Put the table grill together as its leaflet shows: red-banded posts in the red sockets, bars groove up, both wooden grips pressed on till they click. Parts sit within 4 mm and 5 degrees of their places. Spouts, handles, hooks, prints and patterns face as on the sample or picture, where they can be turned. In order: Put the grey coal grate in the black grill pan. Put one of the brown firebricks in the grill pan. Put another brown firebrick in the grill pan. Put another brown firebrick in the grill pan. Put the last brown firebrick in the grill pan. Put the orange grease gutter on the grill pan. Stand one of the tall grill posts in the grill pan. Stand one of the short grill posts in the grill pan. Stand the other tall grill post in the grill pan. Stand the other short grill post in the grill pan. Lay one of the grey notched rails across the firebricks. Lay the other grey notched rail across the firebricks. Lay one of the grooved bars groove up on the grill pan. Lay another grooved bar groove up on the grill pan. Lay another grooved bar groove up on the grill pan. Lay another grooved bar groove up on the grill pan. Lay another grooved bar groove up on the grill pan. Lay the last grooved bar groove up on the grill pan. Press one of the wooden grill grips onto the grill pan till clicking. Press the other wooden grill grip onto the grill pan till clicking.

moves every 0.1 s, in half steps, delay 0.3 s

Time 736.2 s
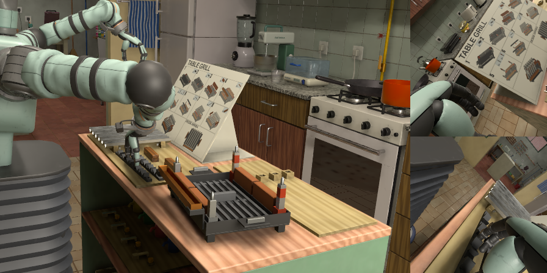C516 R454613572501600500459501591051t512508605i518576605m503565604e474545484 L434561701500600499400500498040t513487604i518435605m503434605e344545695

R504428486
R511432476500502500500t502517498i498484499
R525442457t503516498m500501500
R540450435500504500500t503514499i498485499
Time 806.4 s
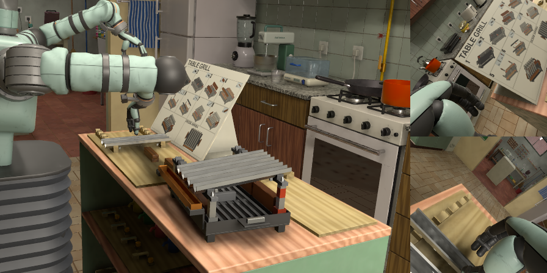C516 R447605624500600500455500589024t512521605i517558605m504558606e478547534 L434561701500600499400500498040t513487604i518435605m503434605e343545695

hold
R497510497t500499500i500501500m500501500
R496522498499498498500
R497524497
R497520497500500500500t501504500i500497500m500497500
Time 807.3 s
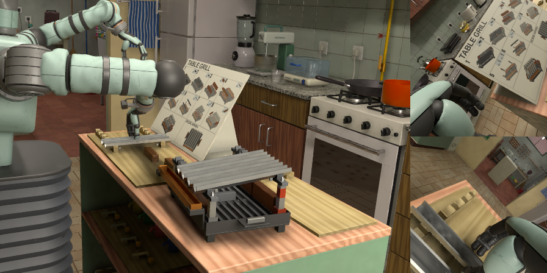C516 R447611623500600499454501589025t512521605i517558605m504558606e478550535 L434561701500600499400500498040t513487604i518435605m503434605e344545695

Rt501509497i500495498m500498499
R500496497
Rt501510497i500494498m500497499
hold
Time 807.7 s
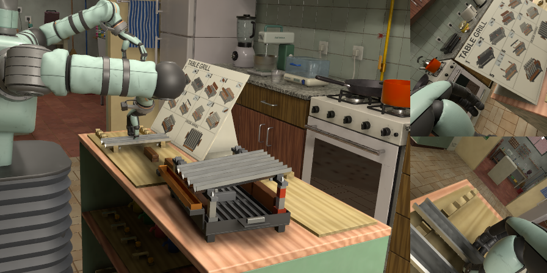C516 R447611623500600500454501589017t513525604i518555605m504556604e478550535 L434561701500600499400500498040t513487604i518435605m503434605e343545695

Ri500493499
R497494497
R497482497e500486503
R499466496
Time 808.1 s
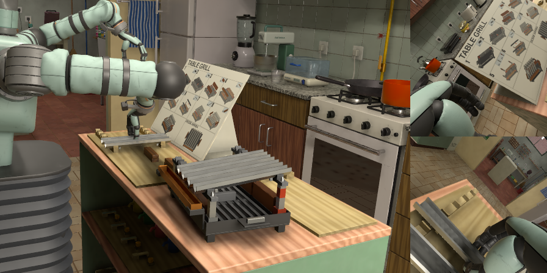C516 R447611623500600500454501589017t513526603i518555604m504556604e478550535 L434561701500600499400500498040t513487604i518435605m503434605e343545695

R502450490
R509442480
R523448458
R535458438502502499500
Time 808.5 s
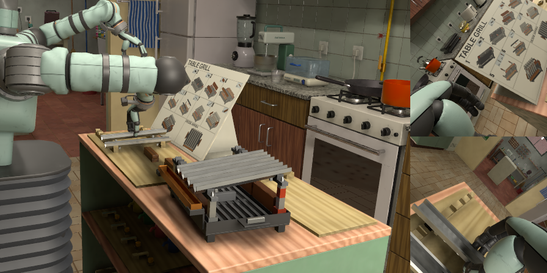C516 R447606623500600500454500589017t513526603i518555605m504556604e478547534 L434561701500600499400500498040t513487604i518435605m503434605e343545695

R544468421
R551476410500502497500
R553480409500504497500
R553480409
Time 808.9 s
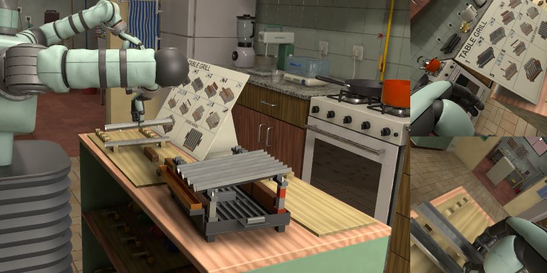C516 R453596613501600501455500589017t513526603i518555605m504556604e480541524 L434561701500600499400500498040t513487604i518435605m503434605e344545695

R553480409500502497500
R553480409500502497500
R553480409500502497500e472480420
R554480408499502498500
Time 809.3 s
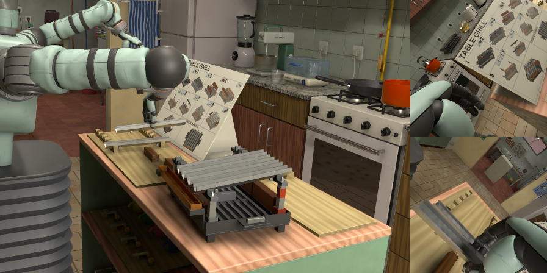C516 R465592593503600502457500590017t513526603i518555605m504556604e479538503 L434561701500600499400500498040t513487604i518435605m503434605e343545695

R554480408499502498500
R553480409500504497500
R554478411i499492498m500496499
R555480409500502497500
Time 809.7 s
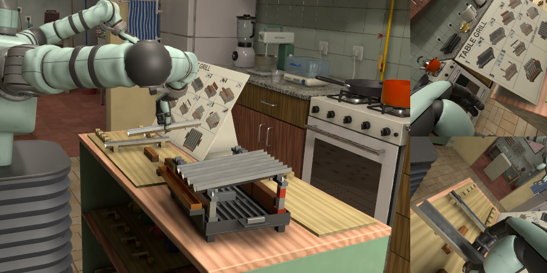C516 R476588574505600502458500591017t513526603i518555605m504556604e473534484 L434561701500600499400500498040t513487604i518435605m503434605e343545695

R553480409500502497500
R553480409500502497500
R553480409500504497500
R554480411
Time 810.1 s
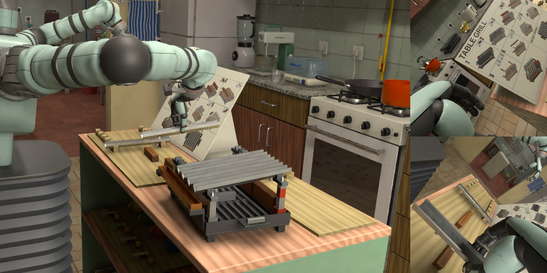C516 R488584554507600503460500592016t513526603i518554605m504555605e464531470 L434561700500600499400500498040t513487604i518435605m503434605e344545695

R554478411500502497500
R551482413499502496500
R544500424
R534518440499502498500
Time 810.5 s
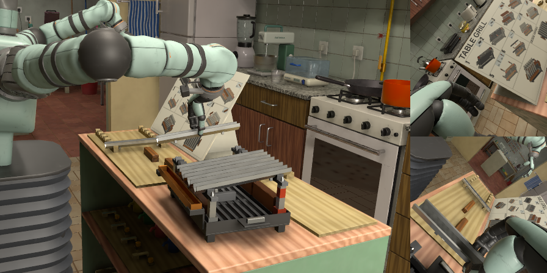C516 R500580535508600504462499593016t513526603i517554605m504555605e457529463 L434561700500600499400500498040t513487604i518435605m503434605e344545695

R520526464
R507526487
R499516498
hold
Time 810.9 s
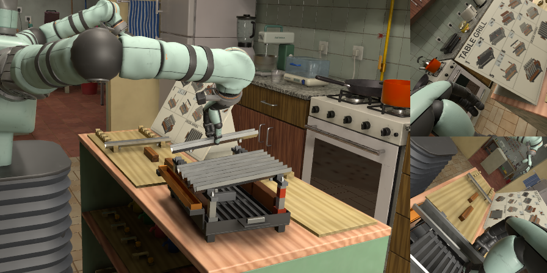C516 R509581520510599504463500593016t513526603i517554605m504555605e454529460 L434561700500600499400500498040t513487604i518435605m503434605e344545695

hold
hold
hold
hold
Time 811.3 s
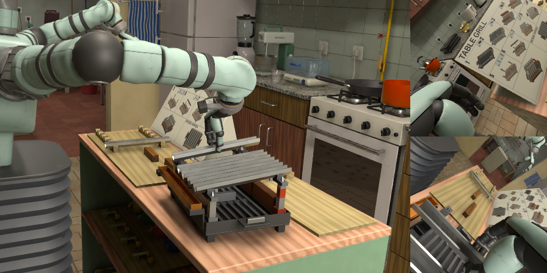C516 R509585519510599504463500593016t513526603i517554605m504555605e455530460 L434561700500600499400500498040t513487604i518435605m503434605e344545695

R498496501
R497496503
hold
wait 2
R499500496503500503500t500507499i500494498m500498500
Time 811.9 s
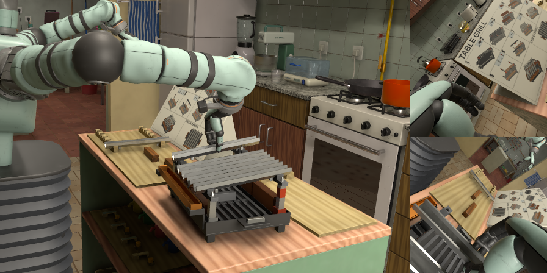C516 R509585520510599504463500593016t513526603i517554605m504555605e455530460 L434561700500600499400500498040t513487604i518435605m503434605e344545695

R501506494505498506500t500505499i500495498
R501510494505498506500t500504500i500496499m500499500
R499512498t500504499i500497499
R499514498t500504499i500498499
R496512498t500503499
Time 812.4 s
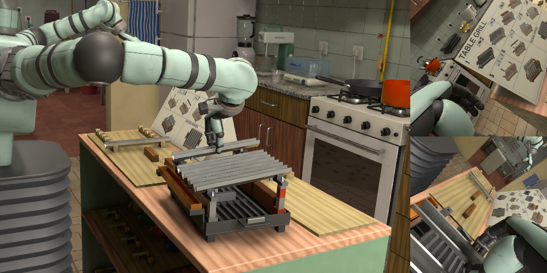C516 R509586519508600506463498593017t513525604i518554605m504555605e455531461 L434561700500600499400500498040t513487604i518435605m503434605e344545695

R497504500t500501500i500499500m500499500
Rt500499500i500500501m500501500
Rt500498500i500501500m500502500
Rt500498500i500502500m500502500
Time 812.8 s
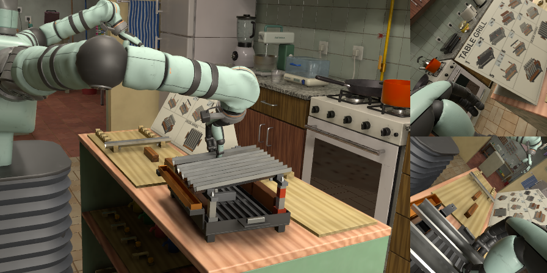C516 R509589519506600507463496593018t513524604i518554605m504555605e456532461 L434561700500600499400500498040t513487604i518435605m503434605e344545695

Rt500498500m500502500
R499494498
R497480500t500498500
R494464502t500496500i500501500m500502500
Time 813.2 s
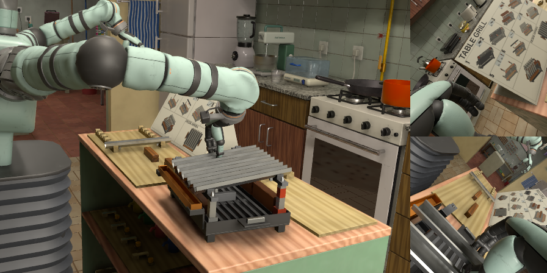C516 R510589519506600507463496593020t513523604i518556605m504557605e456532461 L434561700500600499400500498040t513487604i518435605m503434605e344545695

R482454522t500495500i500503500m500503500
R468454549t500496500i500503500
R454476573498498501500i500503500
R444502586e517496517
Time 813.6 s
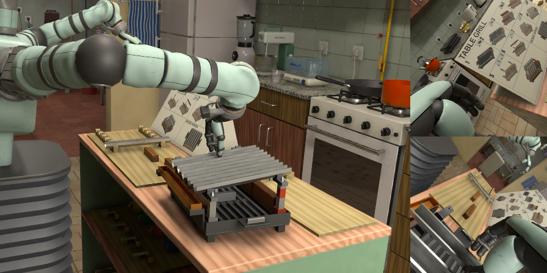C516 R509586520506600507463496593024t512521604i518557605m504558605e456531461 L434561700500600499400500498040t513487604i518435605m503434605e344545695

R441514593500496503500
R441516593500496503500
R440516592500498503500
R440516592500498503500
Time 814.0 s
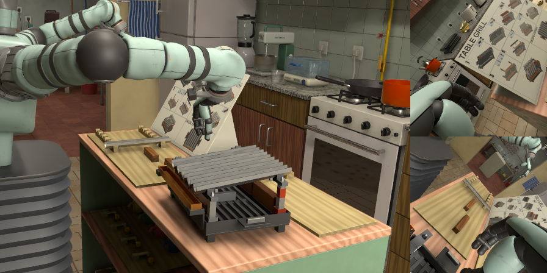C516 R500581534506600505462497592030t512518604i518560605m504561605e456529462 L434561700500600499400500498040t513487604i518435605m503434605e344545695

R440516592
R441516593501498502500
R440516594500496503500
R441518593
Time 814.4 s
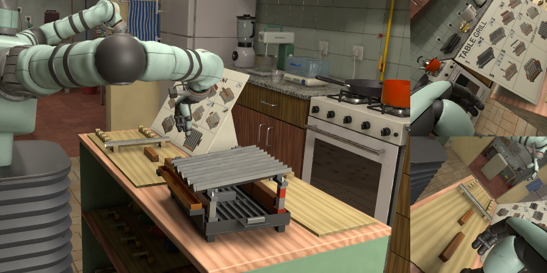C516 R488585555504600504460498592031t512518604i518561605m504561605e464532469 L434561700500600499400500498040t513487604i518435605m503434605e344545695

R440518592498498501500
R440516592500498503500e535510592
R441516593500496503500
R441516593
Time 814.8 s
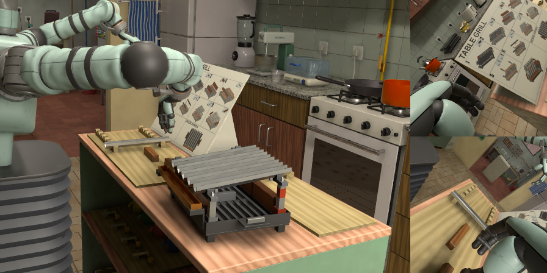C516 R475589575502600503458498591031t512518604i518561605m504561605e473535483 L434561701500600499400500498040t513487604i518435605m503434605e344545695

R440518592500498500500
R443520589501498502500
R452530577501498502500
R464540557
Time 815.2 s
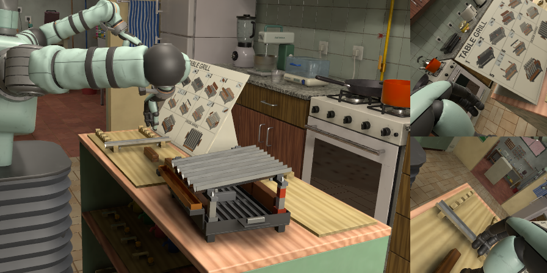C516 R463593596501600502456499590031t512518604i518561605m504561605e479537504 L434561701500600499400500498040t513487604i518435605m503434605e344545695

R478540530500500500500
R492534509
R499518498
hold
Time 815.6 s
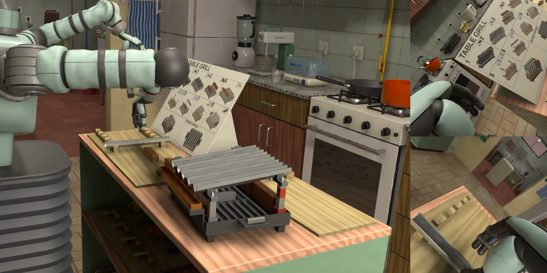C516 R452600613500600501455499589031t512518604i518561605m504561605e480542523 L434561701500600499400500498040t513487604i518435605m503434605e344545695

hold
R499498498
R499500498
R499510498
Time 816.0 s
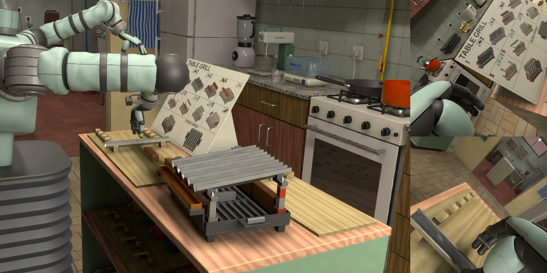C516 R451605615499600501455499589031t512518604i518561605m504561605e480545525 L434561701500600499400500498040t513487604i518435605m503434605e344545695

R499520496
R499524496
R497522497
R497512497
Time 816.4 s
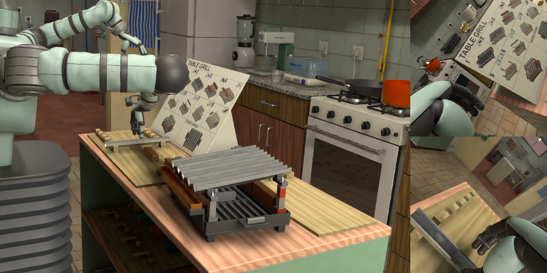C516 R451606615500600501455499589031t512518604i518561605m504561605e480546525 L434561701500600499400500498040t513487604i518435605m503434605e344545695

hold
hold
Rt500503500i500498500m500497500
Rt500505500i500496500m500495500
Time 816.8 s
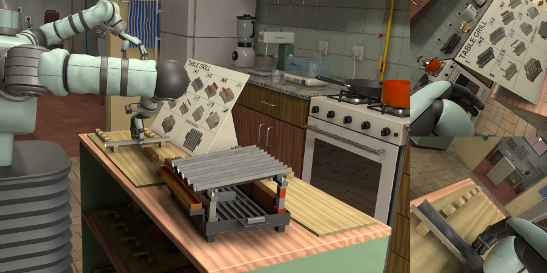C516 R451611615499600501455499589031t512518604i518561605m504561605e480549526 L434561701500600499400500498040t513487604i518435605m503434605e344545695

Ri500496500
Rt500504500i500496500m500495500
Rt500504500i500496500m500495500
Ri500496500m500495500
Rt500499500i500496500m500495500
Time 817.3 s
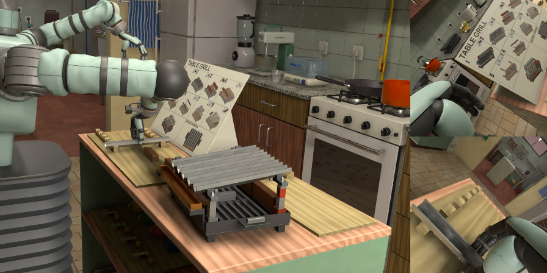C516 R451611615500600501455499589023t512521604i518558605m504557605e480549526 L434561701500600499400500498040t513487604i518435605m503434605e344545695

Rt500498500i500495500m500500499
Rt500502500i500499500m500498499
Rt501509498i500497499m500497499
Rt501514497i500495498m500495499
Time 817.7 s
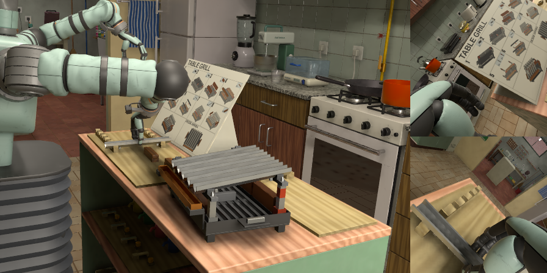C516 R451611615500600501455499589019t512521605i518553605m504553606e480549526 L434561701500600499400500498040t513487604i518435605m503434605e344545695

Rt501515496i499493497m500495498
Ri499492497m500494497
hold
Rm500494498
hold
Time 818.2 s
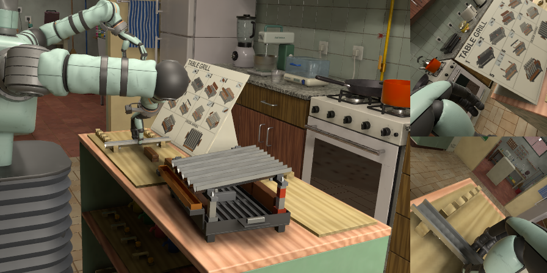C516 R451611615500600501455499589016t513524604i518553605m504553606e480549526 L434561701500600499400500498040t513487604i518435605m503434605e344545695

R499494498
R499480498
R499464496
R504450489
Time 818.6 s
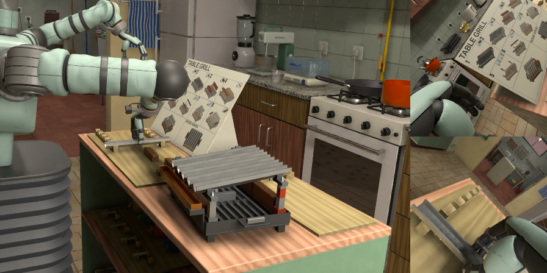C516 R451611615500600501455499589016t512524604i517552605m504553606e480549526 L434561701500600499400500498040t513487604i518435605m503434605e344545695

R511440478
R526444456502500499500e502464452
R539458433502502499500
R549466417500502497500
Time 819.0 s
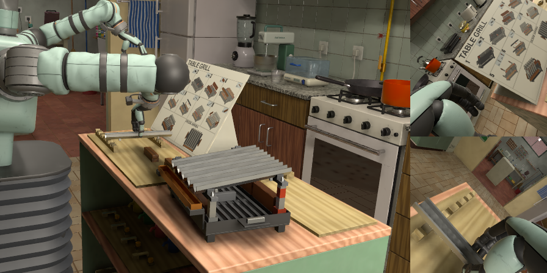C516 R452603614500600501455499589016t512524604i517552605m504552606e480545524 L434561701500600499400500498040t513487604i518435605m503434605e344545695

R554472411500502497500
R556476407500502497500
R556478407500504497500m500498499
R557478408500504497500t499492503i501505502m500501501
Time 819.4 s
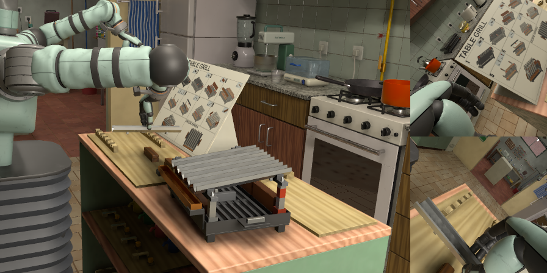C516 R461594599502600502456499590009t513528603i517549604m504550605e480538509 L434561701500600499400500498040t513487604i518435605m503434605e344545695

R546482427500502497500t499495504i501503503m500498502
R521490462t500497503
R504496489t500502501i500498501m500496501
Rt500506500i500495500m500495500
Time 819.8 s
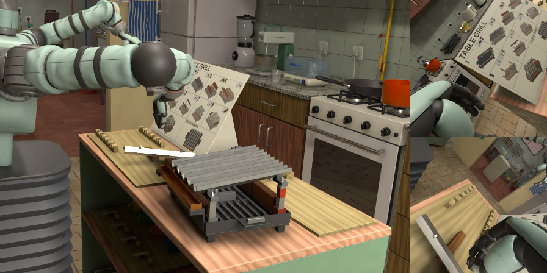C516 R473590580504600503458498591002t513533602i517548604m504547604e475535488 L434561701500600499400500498040t513487604i518435605m503434605e343545695

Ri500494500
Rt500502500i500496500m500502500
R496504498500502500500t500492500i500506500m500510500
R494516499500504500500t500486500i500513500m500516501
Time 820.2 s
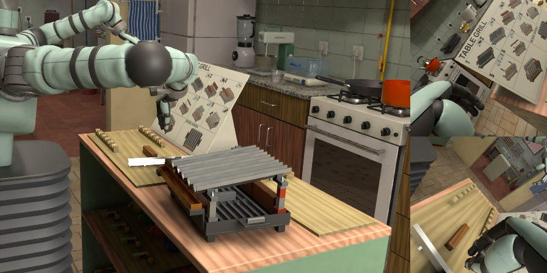C516 R475589577504600503458499591000t513534605i518547606m504543606e473535484 L434561701500600499400500498040t513487604i518435605m503434605e344545695

R493530501498508501500t500484500i500516500m500511500
R491540502498510504500m500511500
R491546502497510505500m500506499
R491546502495510504500
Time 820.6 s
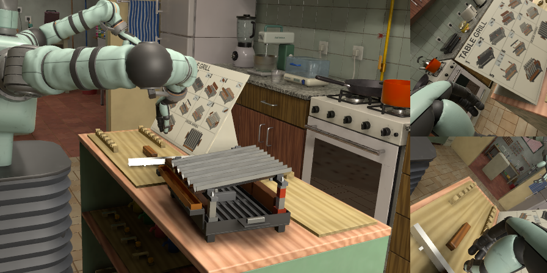C516 R474592577504600503460499592013t512527605i518552606m504553606e474535485 L434561700500600499400500498040t513487604i518435605m503434605e344545695

R493538501497510503500
R493526501498508501500
R496514498
hold
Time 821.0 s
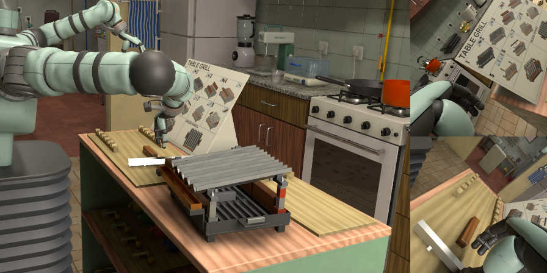C516 R473602578501600499467501595030t512518605i518561606m504561605e475540486 L434561701500600499400500498040t513487604i518435605m503434605e344545695

hold
R497508497
R497518497
R499522498
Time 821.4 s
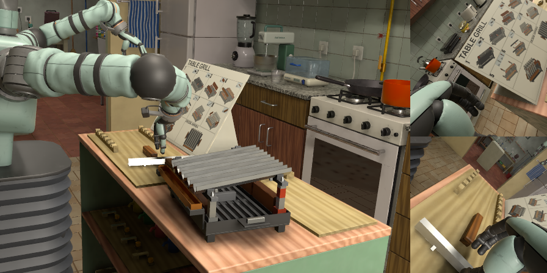C516 R472605578500600499470501595031t512518605i518561606m504561605e475541487 L434561701500600499400500498040t513487604i518435605m503434605e344545695

R499522498
R497520497
R499518498
R502514499
